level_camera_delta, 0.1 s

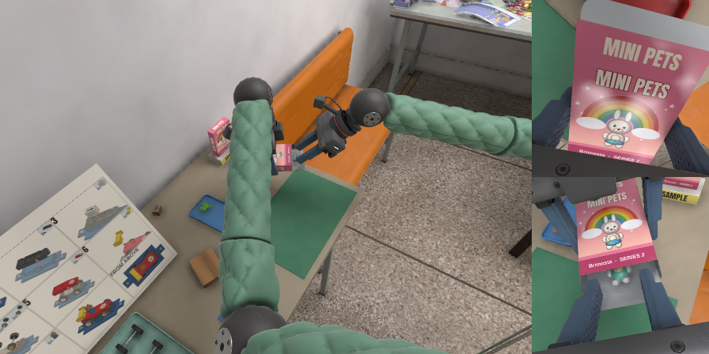R 51 623 624, -74 68 3, 2 -3 100, 38. L -22 644 626, 17 98 2, 2 -2 100, 78. Base. Camera 764, -5 75 66, 100 7 0

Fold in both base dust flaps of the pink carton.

R506497500500500506540 L500500500500500500498 B500500500
